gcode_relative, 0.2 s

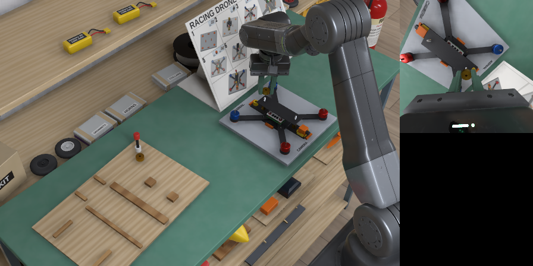R 594 -254 959, 0 1 -100, 70 72 1, 22. Base. Camera -73 733 2004, 47 -50 -73, -72 -70 1

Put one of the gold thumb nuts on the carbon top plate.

G91 G1 X-0.8 Y-1.4 Z-5.2 A0.0 B0.0 C0.0 S0.0
